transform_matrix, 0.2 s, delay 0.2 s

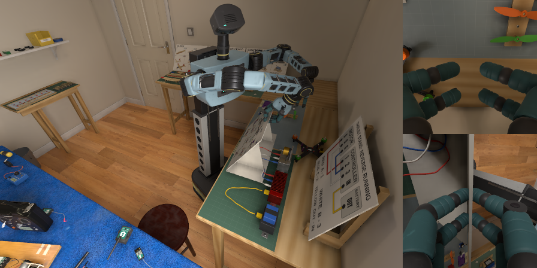R 374 13 247, -47 -25 -84, -75 -39 53, 0, tips 19 -6 130, 19 6 130, -19 6 130, -19 -6 130. L 343 382 152, 0 0 -100, -43 90 0, 19, tips 19 18 109, 19 -18 109, -19 -18 109, -19 18 109. Base. Camera 841 -689 800, -66 42 -62, 59 80 -8
right matrix: 0.467 -0.748 -0.472 0.374 -0.884 -0.393 -0.252 0.013 0.003 0.535 -0.845 0.247; gripper: 0.000; thumb: 0.019 -0.006 0.130; index: 0.019 0.006 0.130; middle: -0.019 0.006 0.130; ring: -0.019 -0.006 0.130
left matrix: -0.903 -0.430 -0.001 0.343 -0.430 0.903 -0.002 0.382 0.002 -0.002 -1.000 0.152; gripper: 0.019; thumb: 0.019 0.018 0.109; index: 0.019 -0.018 0.109; middle: -0.019 -0.018 0.109; ring: -0.019 0.018 0.109
base: 0.000 0.000 0.000

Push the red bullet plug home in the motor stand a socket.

right matrix: 0.470 -0.746 -0.472 0.374 -0.883 -0.398 -0.250 0.014 -0.001 0.534 -0.845 0.243; thumb: 0.019 0.021 0.112; index: 0.019 -0.036 0.086; middle: -0.019 -0.035 0.090; ring: -0.019 0.032 0.098
left matrix: -0.903 -0.430 0.000 0.343 -0.430 0.903 -0.002 0.383 0.001 -0.001 -1.000 0.152; gripper: 0.020; thumb: 0.019 0.017 0.109; middle: -0.019 -0.019 0.109
